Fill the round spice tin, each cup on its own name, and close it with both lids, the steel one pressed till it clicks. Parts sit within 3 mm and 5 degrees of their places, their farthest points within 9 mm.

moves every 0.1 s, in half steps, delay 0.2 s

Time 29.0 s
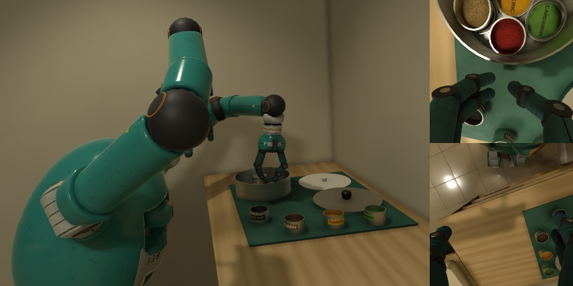C512 R486539446501600501522499597126t500425646i512574647m488574647e484518381 L535593528486599498598514512016t500517646i512484647m488484647e500540589

L476500405499518502500
L481500425499518502500
L488500448498518499500
L493500472
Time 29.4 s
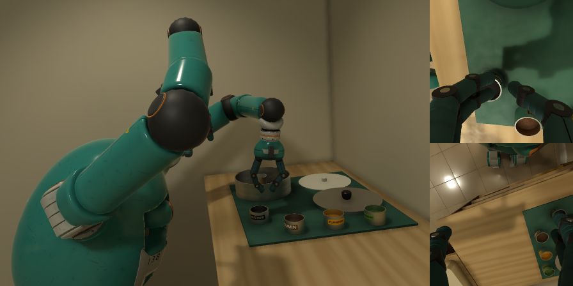C512 R486539446501600501522499597126t500425646i512574647m488574647e484518381 L530593507486599501599514498016t500517646i512484647m488484647e512538576

hold
L500500500499500502500
hold
L500504500
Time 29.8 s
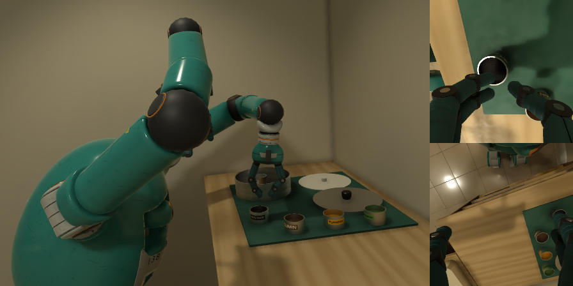C512 R486539446501600501522499597126t500425646i512574647m488574647e484518381 L528593499487599502599513490016t500517646i512484647m488484647e516538570

L502522501
L502544501
L502554501
L500552500t500495500i500505500m500504500e503514502
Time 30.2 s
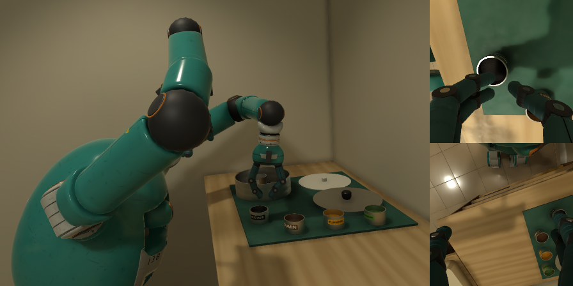C512 R486539446501600501522499597126t500425646i512574647m488574647e484518381 L528595499486599501598514490016t500517646i512484647m488484647e517539570

L500538500t500494500m500505500
L500522500t500494500i500506500m500505500
L500510500t500494500i500506500m500505500
Lt500494500i500506500m500505500
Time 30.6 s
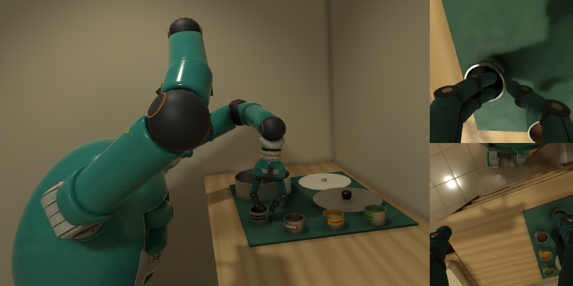C512 R486539446501600501522499597126t500425646i512574647m488574647e484518381 L528605499486599501598514490010t500514646i512487647m488486647e518543570

Lt500499499i500505500m500505500
Lt500494497i500504498m500504498
Lt500484492i500511495m500511495
Lt500474486i500517491m500517491
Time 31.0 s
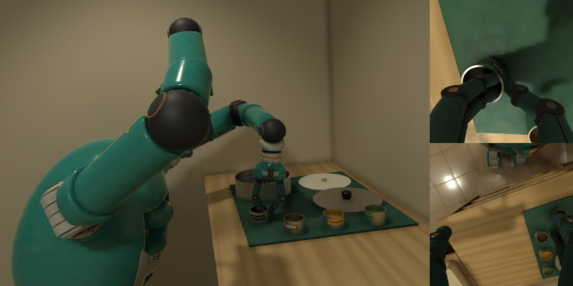C512 R486539446501600501522499597126t500425646i512574647m488574647e484518381 L528606499486599501598514490002t500511647i512492647m488491647e518543570

Lt500472484i500520490m500519490
Lm500520490
L500486500i500520489
L500468500500502500500
L500444500500506500500
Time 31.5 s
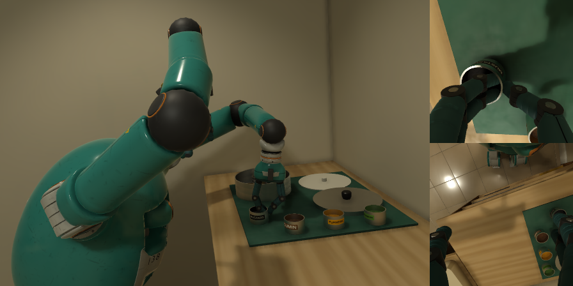C512 R486539446501600501522499597126t500425646i512574647m488574647e484518381 L528606499486599501598514490000t500508645i512493646m488492646e518543570

L500426504500510500500
L500426526501514498500
L498438553501514498500
L495464577500514500500
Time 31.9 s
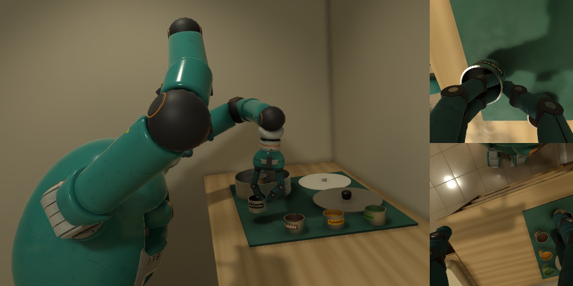C512 R486539446501600501522499597126t500425646i512574647m488574647e484518381 L528595500486599502598514485000t500508645i512493646m488492646e517539570

L494486590500514500500
L492498596502514501500e437502567
L492502596502514501500e433502562
L493502595500512500500e429502557
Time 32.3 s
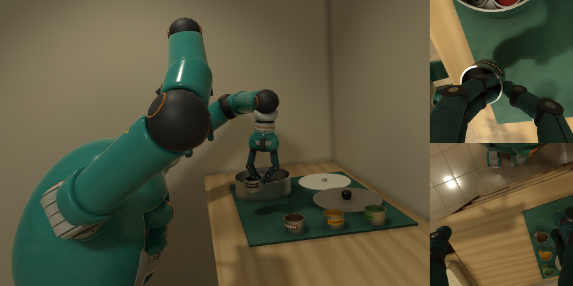C512 R486539446501600501522499597126t500425646i512574647m488574647e484518381 L527586515487599503596513475000t500508645i512493646m488492646e507538582

L493500595500512500500
L493500595502514501500
L493502595502514501500
L495500596501514498500
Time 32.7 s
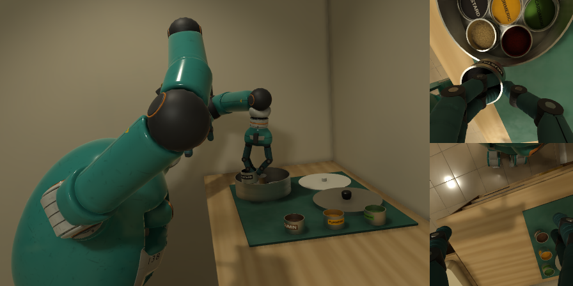C512 R486539446501600501522499597126t500425646i512574647m488574647e484518381 L525586537487599504593513466000t500508645i512493646m488492646e491538595

L494500593501514498500
L493500576502514501500
L495500553502514501500
L499500528
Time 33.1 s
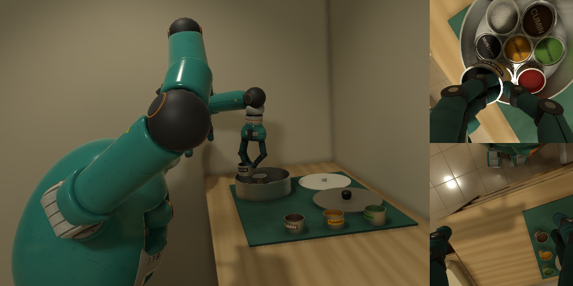C512 R486539446501600501522499597126t500425646i512574647m488574647e484518381 L524587558488599506589513456000t500508645i512493646m488492646e475539603

hold
hold
hold
L501518498
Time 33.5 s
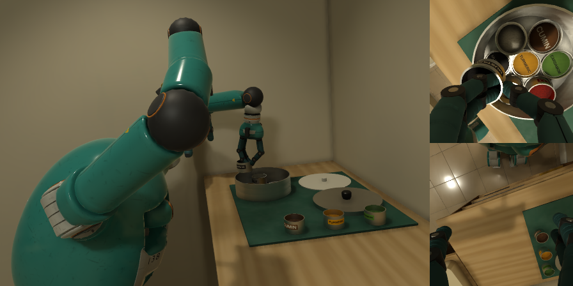C512 R486539446501600501523499597126t500425646i512574647m488574647e484518381 L523587565488599507586514451000t500508645i512493646m488492646e470539604

L501538498
L500556500
L500562500
L500552500e501508503
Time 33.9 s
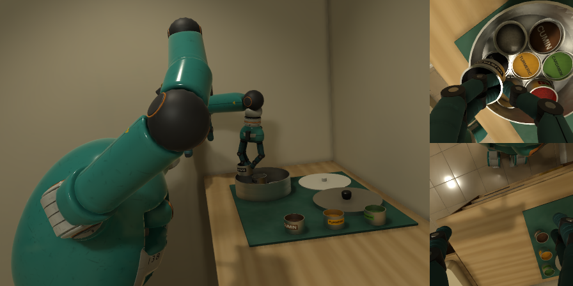C512 R486539446501600501522499597126t500425646i512574647m488574647e484518381 L523591565488599507586514451000t500508645i512493646m488492646e470539604

L501538498
L501528498
L500522500
L500510500
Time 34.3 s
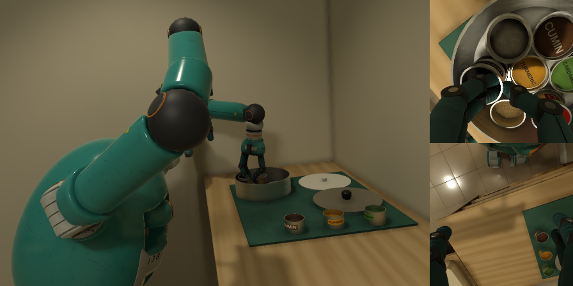C512 R486539446501600501522499597126t500425646i512574647m488574647e484518381 L523602565488599507586514451000t500508645i512493646m488492646e470540604

L500502500
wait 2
L500502500t500487493i500511495m500511495
Lt500501500i500501500m500501500
Lt500501500i500499500m500499500
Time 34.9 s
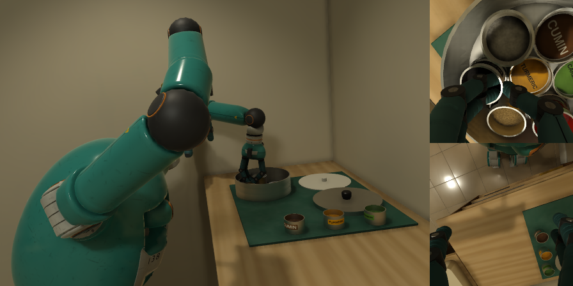C512 R486539446501600501522499597126t500425646i512574647m488574647e484518381 L523605565488599507586514451000t500508645i512493646m488492646e471540604

Lt500502500i500497500m500497500
L500502500t500503500i500496500m500496500
L500498500t500505500i500494500m500494500
L500490500i500494500m500494500
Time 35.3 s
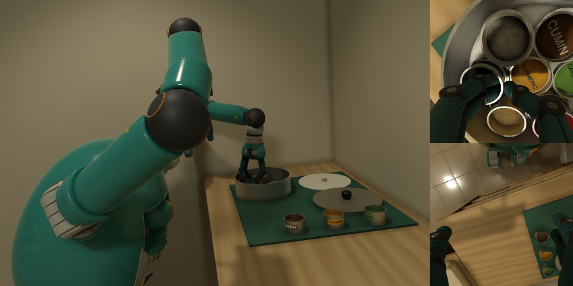C512 R486539446501600501522499597126t500425646i512574647m488574647e484518381 L523605565488599507586514451003t500511646i512491646m488490646e471540604

L500478500t500504499i500495500m500495500
L501458498500502500500m500498500
L506442490500506500500t500502500
L524452458500506500500
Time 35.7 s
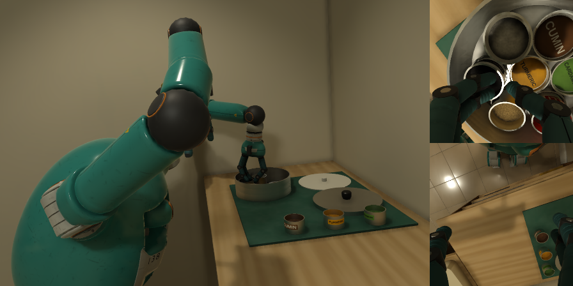C512 R486539446501600501522499597126t500425646i512574647m488574647e484518381 L523602565488599507586514451014t500516645i512485646m488484646e471540604

L544472426500506500500
L554488409500506500500
L556496405500504500500
L555500407500504500500
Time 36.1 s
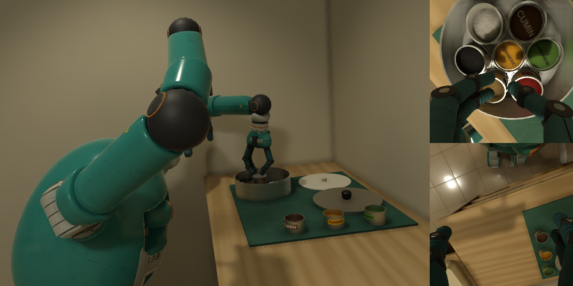C512 R486539446501600501522499597126t500425646i512574647m488574647e484518381 L530593553488599508583514446016t500517646i512484646m488484646e480539601

L555502407500506500500e587498436
L555502407498506499500e582500428
L555500407498506499500e574502426
L554500409500506500500
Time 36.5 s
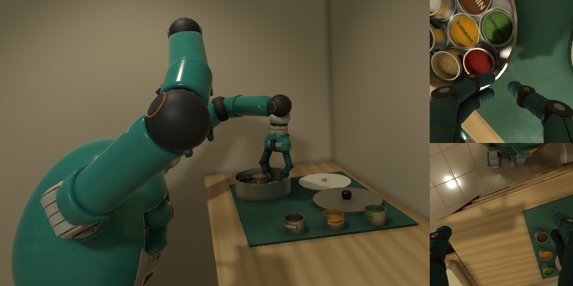C512 R486539446501600501522499597126t500425646i512574647m488574647e484518381 L543593533488599508581514443016t500517646i512484646m488484646e501540588

L555500407
L555500407499504497500
L555500407499506497500
L555500407498506499500
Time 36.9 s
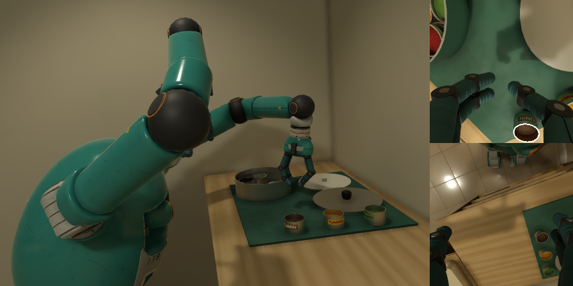C512 R486539446501600501522499597126t500425646i512574647m488574647e484518381 L555593512488599509579515440016t500517646i512484646m488484646e517541570

L555502407500506500500
L555500407501506498500
L555500412499506497500
L544500429499506497500
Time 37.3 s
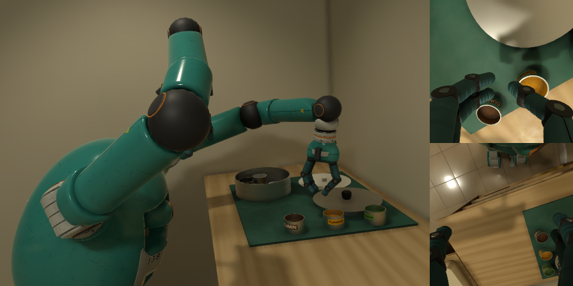C512 R486539446501600501522499597126t500425646i512574647m488574647e484518381 L567593492488599509576515437016t500517646i512484646m488484646e527543547

L532500449
L517500476498502499500
L506500494
L502500501
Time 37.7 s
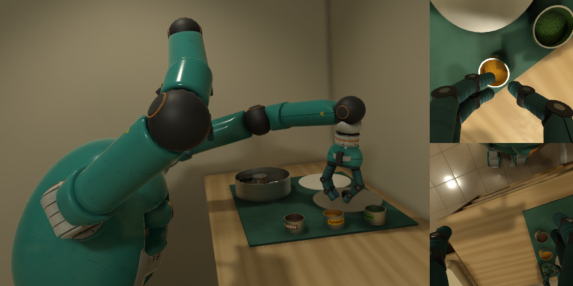C512 R486539446501600501522499597126t500425646i512574647m488574647e484518381 L576593477489599510574514434016t500517646i512484646m488484646e530544525

hold
L500504500
L498522499
L498542499
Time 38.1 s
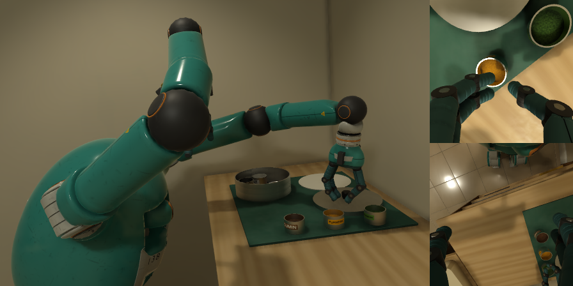C512 R486539446501600501522499597126t500425646i512574647m488574647e484518381 L576593477489599509574514434016t500517646i512484646m488484646e530544524

L497552501
L500550500t500496500i500504500m500504500
L500538500t500495500
L500522500t500495500i500504500m500504500
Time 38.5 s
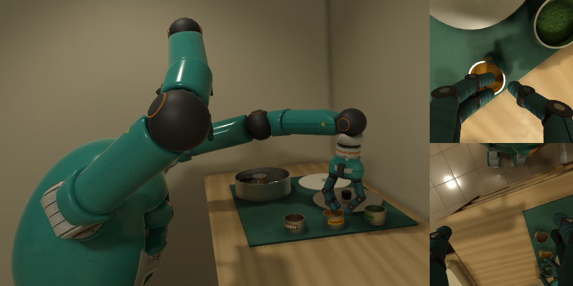C512 R486539446501600501522499597126t500425646i512574647m488574647e484518381 L576602477489599509574514434016t500517646i512484646m488484646e530548525

L500510500t500495500i500504500m500505500
Lt500495500i500504500
Lt500499500i500504500m500504500
Li500504500m500505500
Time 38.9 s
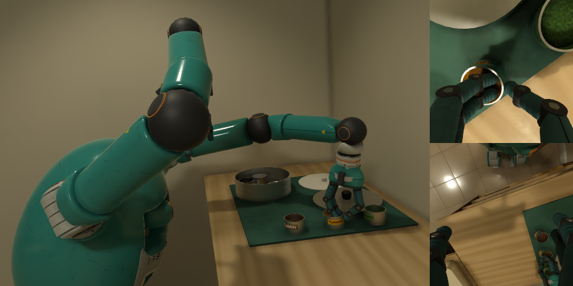C512 R486539446501600501522499597126t500425646i512574647m488574647e484518381 L576606477490599509574514434006t500512646i512489646m488489646e531551526

Lt500494498i500503499m500503499
Lt500483492i500509495m500510495
Lt500474486i500516492m500516492
L500498500t500473484i500519490m500519490
L500486500
L500468500i500520490m500520490
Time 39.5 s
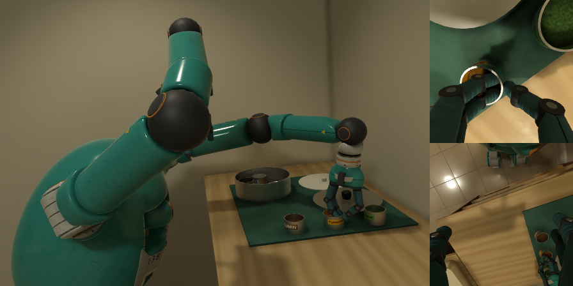C512 R486539446501600501522499597126t500425646i512574647m488574647e484518381 L576606477489599509574514434000t500509645i512491646m488491646e531551526

L500444500
L497426505500502500500
L487426525
L476438551
